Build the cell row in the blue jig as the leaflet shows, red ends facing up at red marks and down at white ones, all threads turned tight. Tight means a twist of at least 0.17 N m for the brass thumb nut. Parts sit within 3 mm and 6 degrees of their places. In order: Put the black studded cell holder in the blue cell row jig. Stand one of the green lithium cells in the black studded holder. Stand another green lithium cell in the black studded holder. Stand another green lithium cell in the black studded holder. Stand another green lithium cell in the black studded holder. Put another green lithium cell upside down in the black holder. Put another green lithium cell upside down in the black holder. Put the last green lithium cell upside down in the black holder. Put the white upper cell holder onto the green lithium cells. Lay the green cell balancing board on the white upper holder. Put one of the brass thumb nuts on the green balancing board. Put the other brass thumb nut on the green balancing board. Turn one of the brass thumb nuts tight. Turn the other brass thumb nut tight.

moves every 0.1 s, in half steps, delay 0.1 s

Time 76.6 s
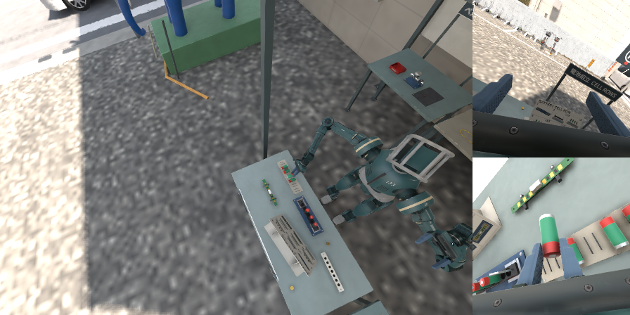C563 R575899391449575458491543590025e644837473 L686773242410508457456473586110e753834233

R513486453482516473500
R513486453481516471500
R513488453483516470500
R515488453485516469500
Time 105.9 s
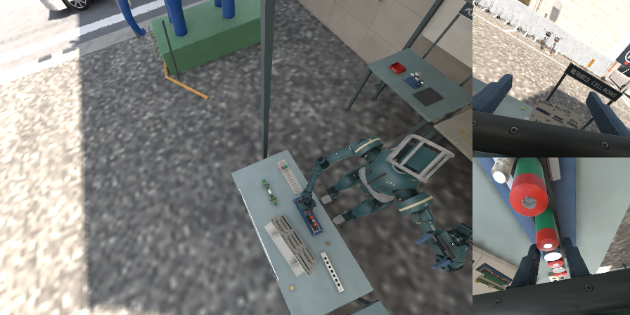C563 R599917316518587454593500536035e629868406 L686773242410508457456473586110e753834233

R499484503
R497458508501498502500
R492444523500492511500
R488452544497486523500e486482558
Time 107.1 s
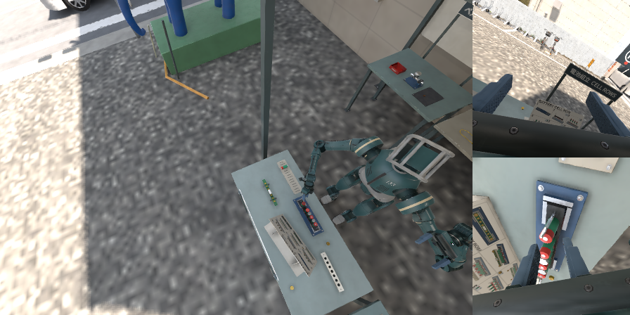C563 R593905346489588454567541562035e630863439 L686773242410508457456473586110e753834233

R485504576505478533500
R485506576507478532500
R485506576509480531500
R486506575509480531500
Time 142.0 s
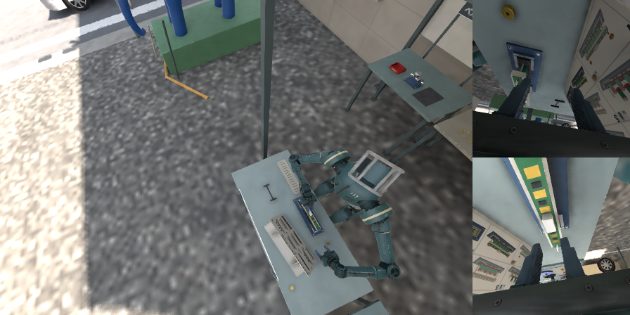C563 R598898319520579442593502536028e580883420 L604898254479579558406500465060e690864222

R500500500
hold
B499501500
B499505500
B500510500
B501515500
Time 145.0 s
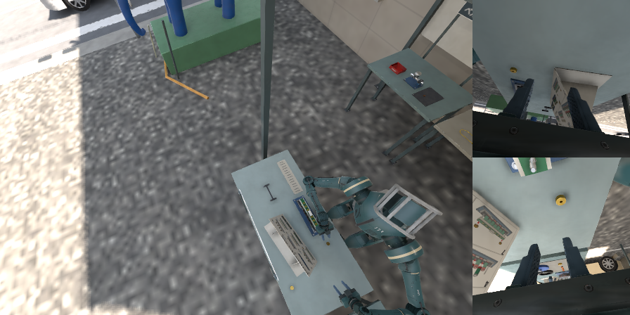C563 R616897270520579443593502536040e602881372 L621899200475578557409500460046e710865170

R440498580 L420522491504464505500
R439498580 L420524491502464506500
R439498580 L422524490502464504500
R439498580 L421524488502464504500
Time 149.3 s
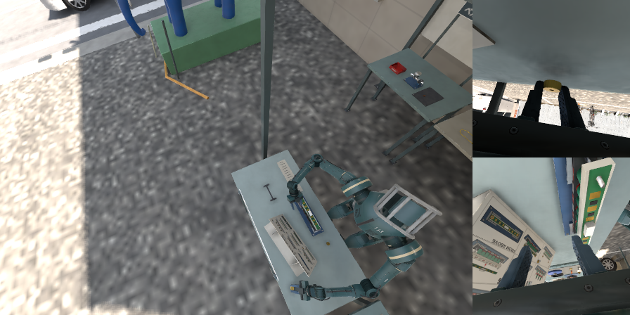C563 R574897325521579443593502536060e618862408 L550924191427568502496499400024e667884192

L581434501
L596446507
L604458514
L603466522
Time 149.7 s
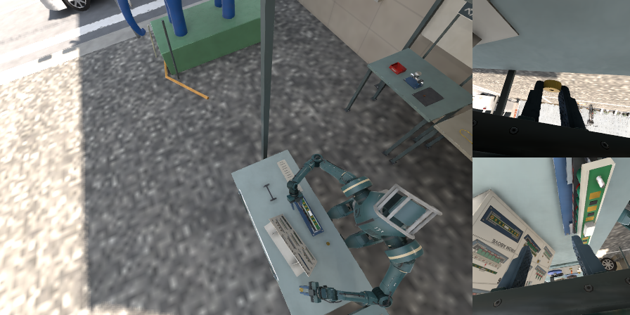C563 R574897325521579443593502536060e618862408 L565912191427568502496499400024e680884183

L601470533499506498500
L598472541499512498500
L588476549502524499500
L577478554502534499500
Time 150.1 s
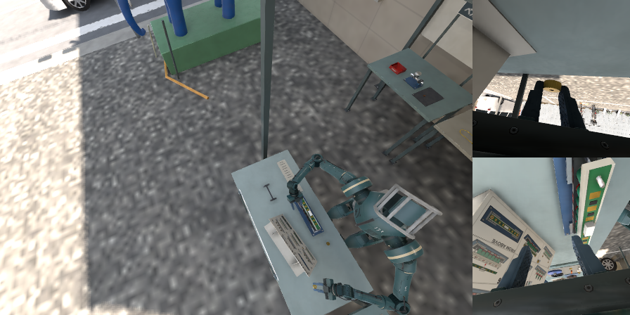C563 R575897325521579443593502536060e618862408 L587905197427568505492498400024e699880176

L570480562500538500500
L563480567500540500500
L557482573502540499500
L552482576502540499500
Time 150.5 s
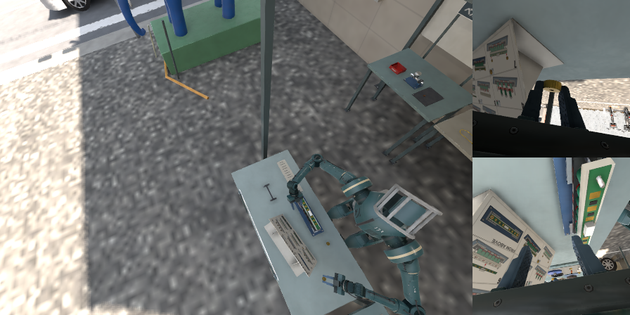C563 R575897325521579443593502536060e618862408 L603901210431568523467499406024e711872172

L546482583501540502500
L540484585501538502500
L533486588500538500500
L527486589500540500500
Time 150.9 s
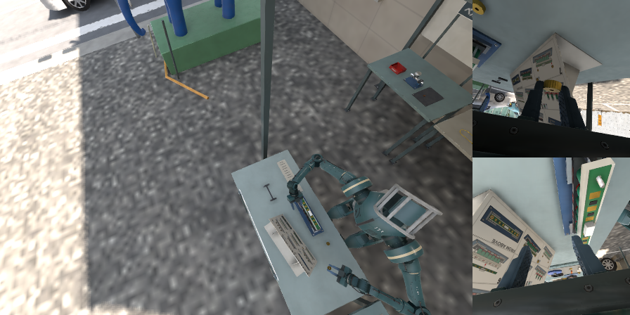C563 R575897325521579443593502536060e618862408 L613897227440568542442499419024e714869171

L520488589500540500500
L514490590500538500500
L510492591500538500500
L504492592502538499500
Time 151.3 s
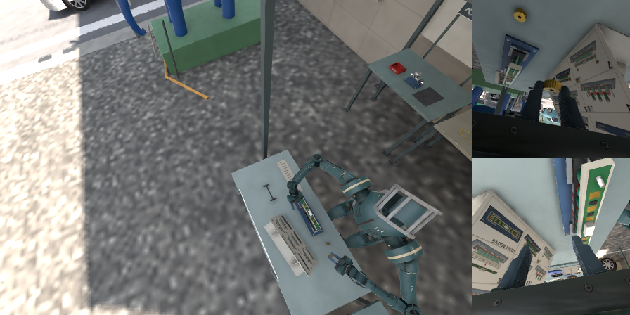C563 R575897325521580443593502536060e618862408 L618894248456568559419498442024e700877175

L500496598502536499500
L493500601500530500500
L486504604500518500500
L478512603500508500500
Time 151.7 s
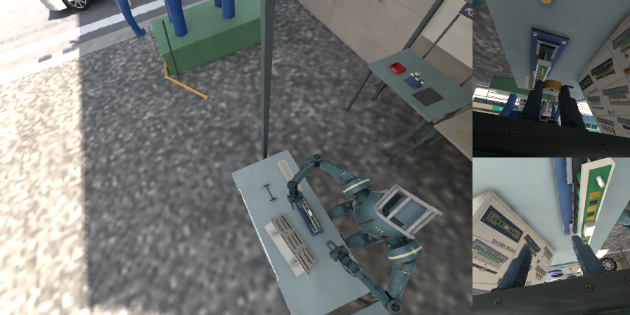C563 R574897325521580443593502536060e618862408 L618894269472568568407499463024e681885184

L472526599
L472538583
L480544556
L489540526
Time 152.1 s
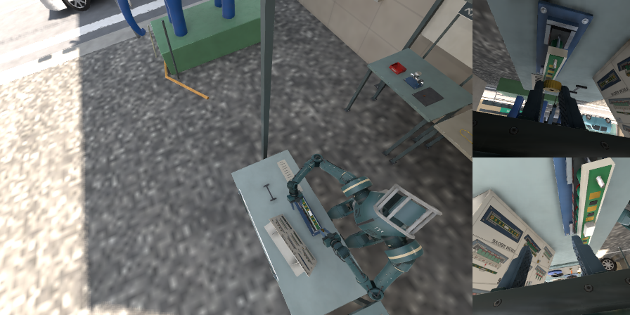C563 R574897325521580443593502536060e618862408 L613900289474568569406499465024e670891196

L497526508
hold
hold
hold
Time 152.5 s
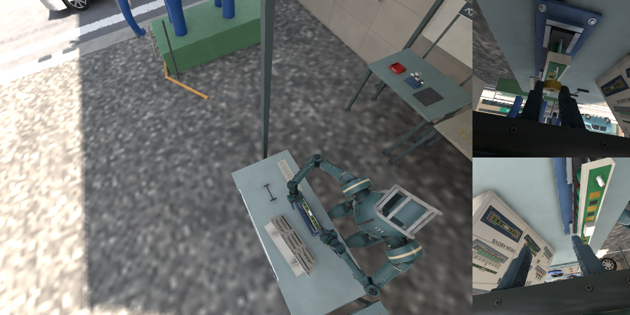C563 R574897325521579443593502536060e618862408 L612904291473568569406499465024e671892197

hold
hold
L499500498
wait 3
L497500503
L494502507
L494506507
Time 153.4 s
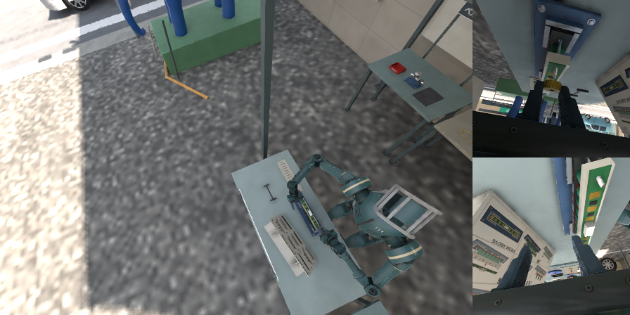C563 R575897325521580443593502536060e618862408 L612904291473568569406499465024e670892197

L498506505
L499508503
L500510500
L500512500
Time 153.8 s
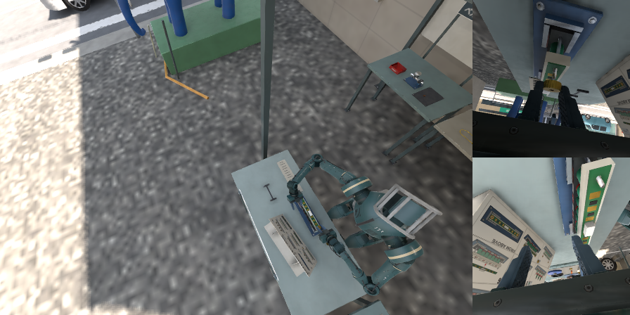C563 R575897325521580443593502536060e618862408 L611905292473568569406499465024e670893198

L500514500
L500516500
L499518498
L499512498
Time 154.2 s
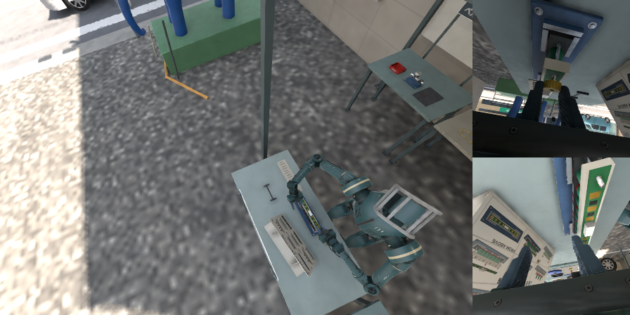C563 R574897325521579443593502536060e618862408 L611909292473567569406499465024e672894198

hold
L502500499500500500500
hold
L502500499500500500510
hold
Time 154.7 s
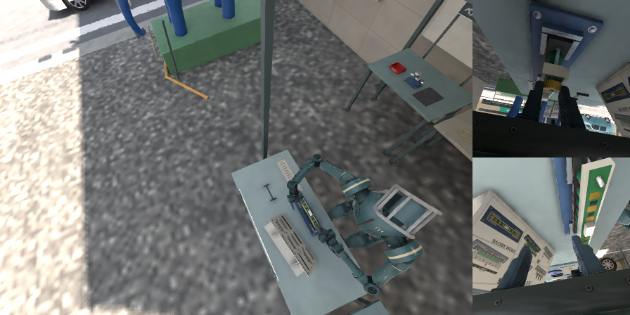C563 R574897325521579443593502536060e618862408 L611910292473567569406499465027e672894199

hold
L500500500
R504500498500498500482 L499496498
R522496491500492500500 L501476493
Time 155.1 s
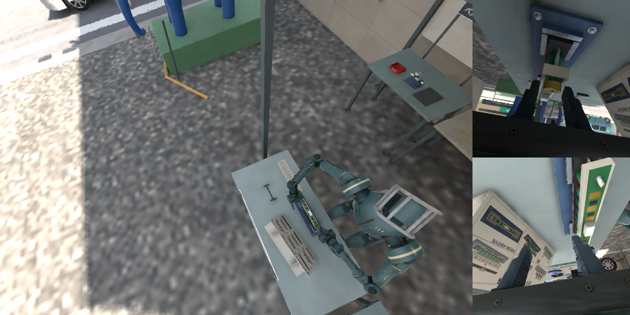C563 R575897325521580443593502536060e618862408 L611910292473567569406499465034e672894198

R544492481500482500500 L505454485500500500526
R568490467500474500500 L511446459
R583490454500468500500 L514450431
R589494443499464498500 L516462409
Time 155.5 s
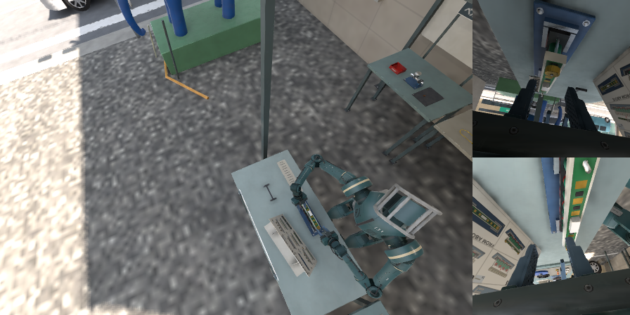C563 R585895320528580447587502550042e617863407 L612901286473568569406499465048e672891195

R586498437501464497500e468524459 L514476401
R580506433502464499500e461532445 L515488398
R574512429500464500500 L516494400
R567518424499464498500 L516498400
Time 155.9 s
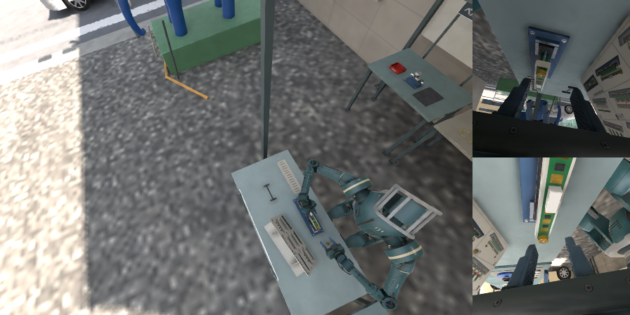C563 R605896304543580458568501573042e609871395 L616896262473568569406499465060e688882180

R560524422499464498500 L513500399
R553532419500464500500 L515502398
R545538418500464500500 L515502398
R537542419500464500500 L515502398
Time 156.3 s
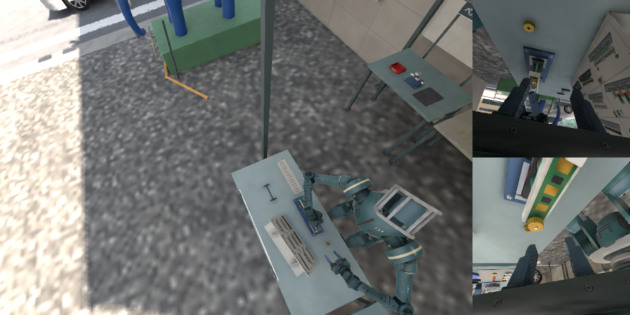C563 R616901290552580470549501587042e603878380 L619896243473567569406499465060e699876174

R533548419500464500500 L514502396
R525554420500466500500 L515502398e542464486
R520560424500466500500 L516504400e535466490
R516564430498466501500 L514502401e527474493
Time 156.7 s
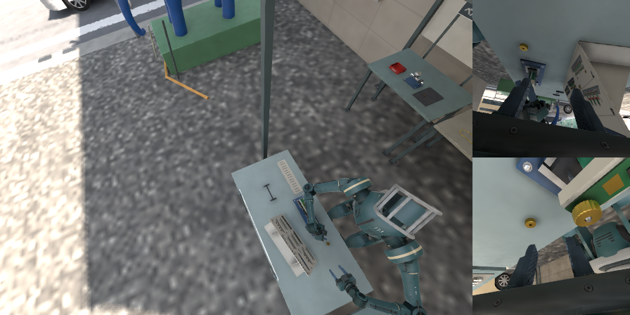C563 R622914270559580488521500598042e601885351 L622897218473567569406499465060e711867170

R516562441498468501500 L514502409e520484496
R517552462500476500500 L510500431e509486496
R516538480500484500500 L508498453
R508520494 L503498477
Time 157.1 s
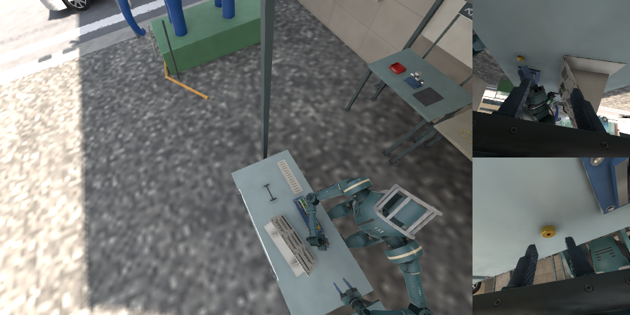C563 R625924262561580499503499600042e603886338 L624897204474567569406499465060e714865170

hold
hold
hold
hold
hold
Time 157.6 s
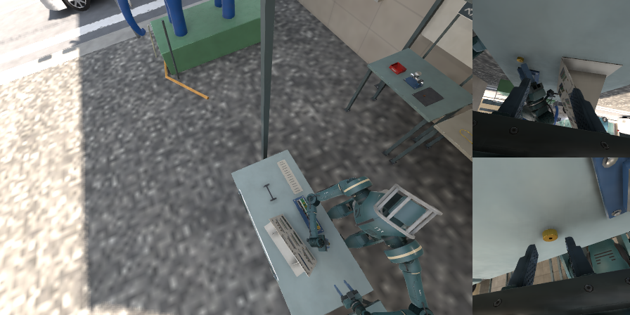C563 R626925261560580499502500600042e603887337 L624897202474567569406499465060e714864169

hold
L501500502
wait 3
R508510499
R514518498500498500500
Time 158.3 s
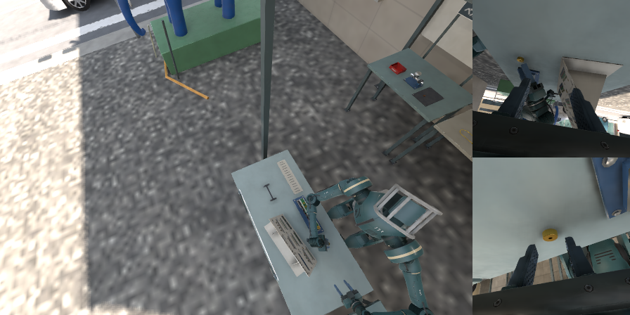C563 R626926261560580499502500600042e603887337 L624897202474567569406499465060e714864169

R519522498
R517520499
R515516500
R509512501
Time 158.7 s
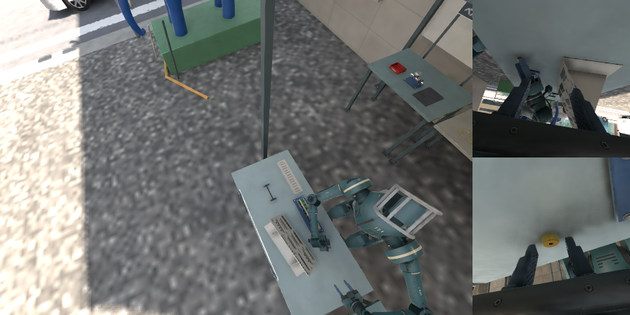C563 R630930261560580500501500600042e605889336 L624897202474567569406499465060e714864169

hold
R500504500
R500500500500500500473
R500500500
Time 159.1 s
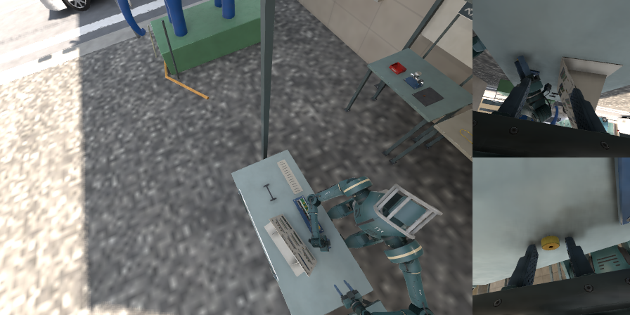C563 R631931261560580500501500600042e606890336 L624897202474567569406499465060e714864169

hold
hold
hold
hold
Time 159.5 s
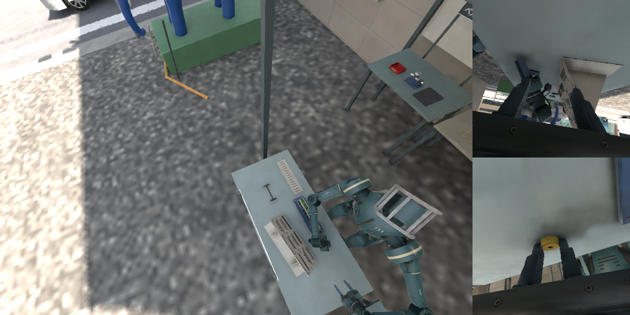C563 R631931261560580500501500600024e606890336 L624897202474567569406499465060e714864169

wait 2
R500474500500502500500
R498446505500506500500
R488426523500518500500
R478422544500528500500
